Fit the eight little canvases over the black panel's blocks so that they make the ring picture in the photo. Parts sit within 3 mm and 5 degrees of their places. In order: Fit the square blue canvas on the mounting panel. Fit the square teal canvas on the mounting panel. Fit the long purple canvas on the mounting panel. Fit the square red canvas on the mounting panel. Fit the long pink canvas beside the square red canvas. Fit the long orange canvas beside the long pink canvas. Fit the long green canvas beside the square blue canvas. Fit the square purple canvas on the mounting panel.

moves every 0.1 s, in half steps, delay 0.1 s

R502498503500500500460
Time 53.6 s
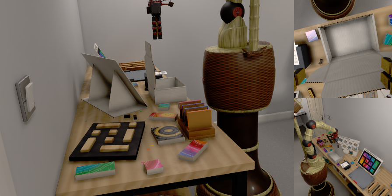C518 R515537633500600500494499400132e599407650

R500504519500498500460
R495512548500496500460
R490522577500494500500
R486528597500492500500
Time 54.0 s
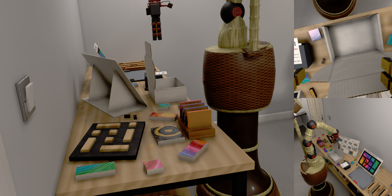C518 R514539638500600499495499400132e597407651

R481532604501490502460
R478532607503488501460
R471530604503488501460
R466530602503488501468
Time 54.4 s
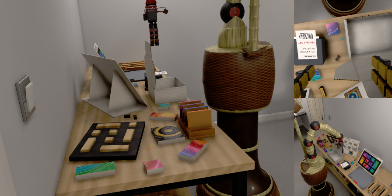C518 R509547662500600498504498400101e590409656

R456534599503488501500
R447538593503488501500
R440546581504488502500
R436556567504488502500
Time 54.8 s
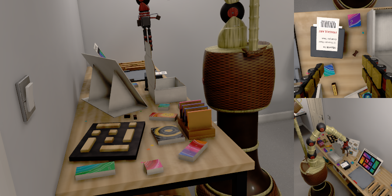C518 R498555683501600498513498401074e576415664

R435568551503488501500
R435576539501488502500
R434584527502488503500
R436588519502488503500
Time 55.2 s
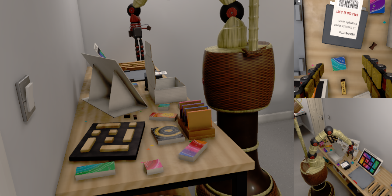C518 R484571694501600499522498402074e558427673

R443586510502488503500
R449580506502490503500
R461566501502492503500
R473550498
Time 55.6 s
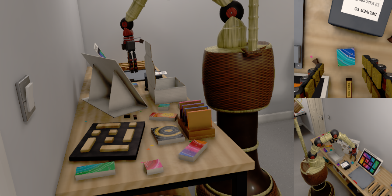C518 R472590697501600499529499404074e543442677

R485528498
R496508498501498502500
hold
hold
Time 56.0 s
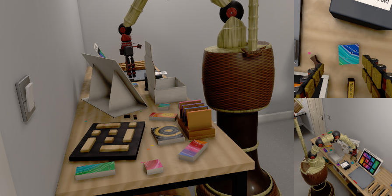C518 R469595697501600500531500405074e538449678

R502498499
hold
hold
hold
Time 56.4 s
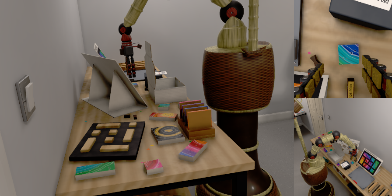C518 R469595696500600500531500405074e538449678

hold
R517526489
R529556482498498501500
R524560485
R507542496500500500486
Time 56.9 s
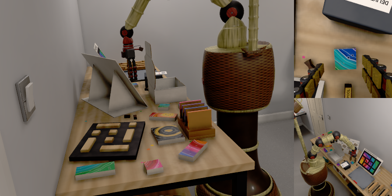C518 R471600695501600500531500405074e536451678

R502528499
R503518501
R503506501
hold
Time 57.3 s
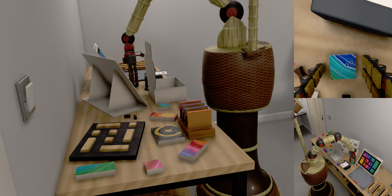C518 R472609694501600500531500405073e533456678

hold
R502496499501500502479
hold
hold
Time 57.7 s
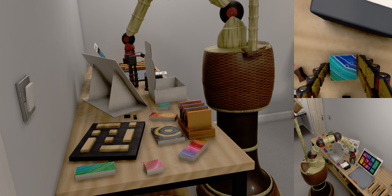C518 R472610694500600500531500405059e533456678

hold
hold
hold
hold
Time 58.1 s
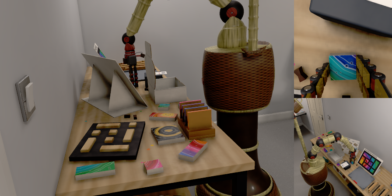C518 R472610694500600500531500405049e534456678

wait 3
R504496500
hold
R503496501
hold
hold
R502476499
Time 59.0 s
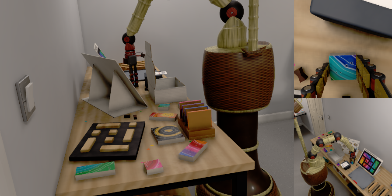C518 R473610694500600500531500405049e534456678

R503450501
R503422508
R504408514
R501396521499500498500
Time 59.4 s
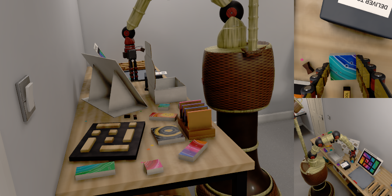C518 R473598695499600500532501405049e538449677

R502392522
R501398521
R502408518
R502428515
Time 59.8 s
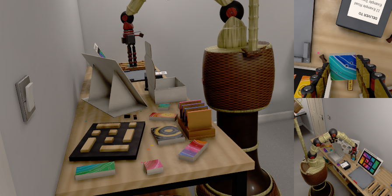C518 R473576700500600500532500405049e547437677

R502448511
R500472504
hold
R502496499
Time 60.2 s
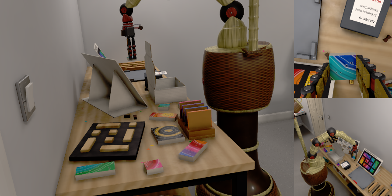C518 R473567702500600500532500405049e552433677

hold
hold
hold
B500502500
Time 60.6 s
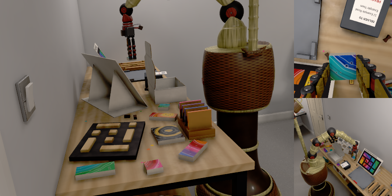C518 R473567701500600500532500405049e552432677

B500509500
B499518500
B498528500
B498537501
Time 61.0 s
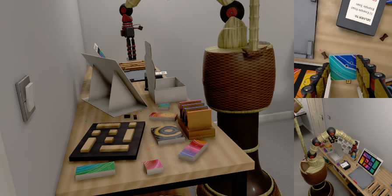C518 R473568697500600499532499405049e552432673

B498546501
B497553501
B497558501
B497562501
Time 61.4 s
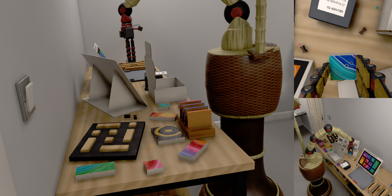C518 R473567678500600500532500405049e552432653

B497565501
B497566501
B497566501
B497564501
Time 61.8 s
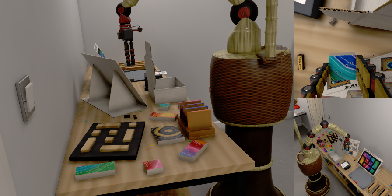C518 R472567646500600500532500405049e551432625

B497561501
B497556501
B497550500
B498543500
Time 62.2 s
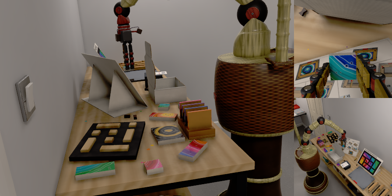C518 R472567620500600500532500405049e551432599

B498535501
B498525501
B499515500
hold
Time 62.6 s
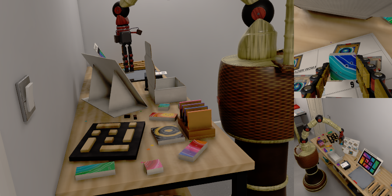C518 R472567606500600500532500405049e551433583

hold
hold
hold
hold
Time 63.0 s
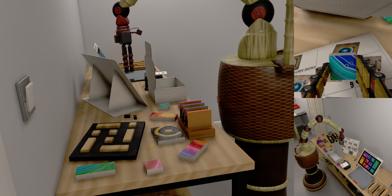C518 R472567606500600500532499405049e551433582

hold
hold
hold
R505496497
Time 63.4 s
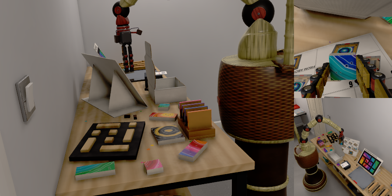C518 R472567606500600500532500405049e551432582

R518490477500502500500
R534482450500504500500
R547474425500506500500
R556472410500510500500
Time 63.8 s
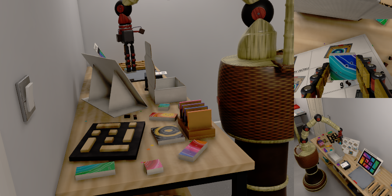C518 R476565599500600500530500405049e554429579

R552474403500512500500
R543476399499512498500
R524482397499512498500
R507490396499510498500
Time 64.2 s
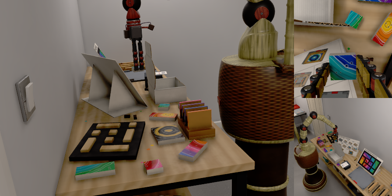C518 R486560577499600501522501402049e564422568

R484500396497510499500
R461508401497512499500
R445518409497512499500
R437526416498512501500
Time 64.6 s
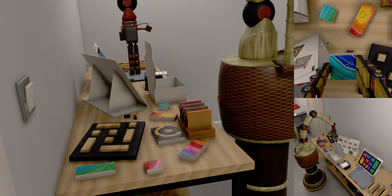C518 R481561555501600501514501401049e562422559

R434532421498512501500
R434538426498510501500
R435542428498510504500
R435546428498512504500
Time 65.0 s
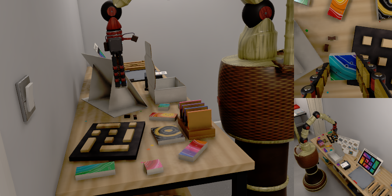C518 R468568540501600501506501400049e549432551

R438550428499512503500
R439554427498510501500
R441556429498510504500
R442556430498512504500
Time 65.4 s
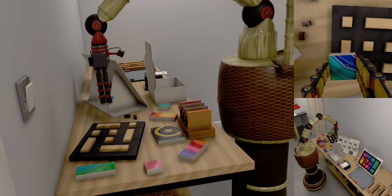C518 R453581521501600501497501400049e536446542

R449554438499510503500
R456548445499508503500
R467542459499506503500
R479530475
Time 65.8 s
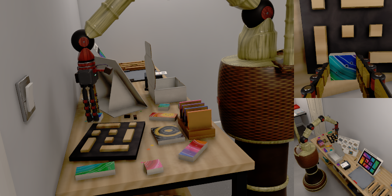C518 R443591509501600501490501400049e526462533

R491516489
hold
R502498503498500501500
R502496503
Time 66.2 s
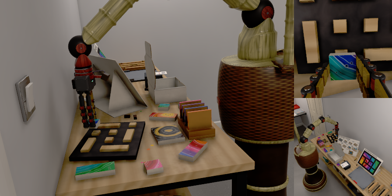C518 R440596505500600500489500401049e524468531

R504500502
R511512502
R519522504
R515520505
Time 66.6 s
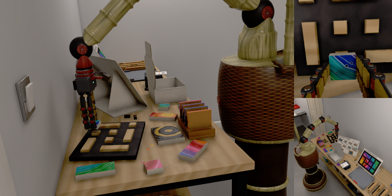C518 R441598506500600500489500401049e524468531

R507512503
R502508503
R502508503
R501508502
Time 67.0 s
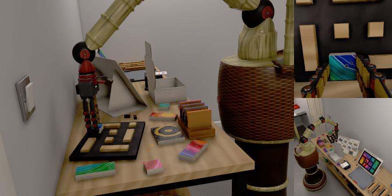C518 R442602506500600500489500401049e524469531

R503510501
R503510501
R503510501
R504504502
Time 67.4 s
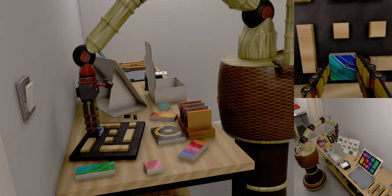C518 R442605506500600500489500401049e523471531

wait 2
R502500503500500500506
R504498502500500500510
R504498502500500500506
hold
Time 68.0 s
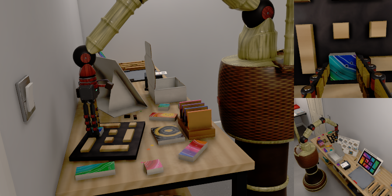C518 R442605506500600500489500401049e523472531

hold
hold
hold
R501490502
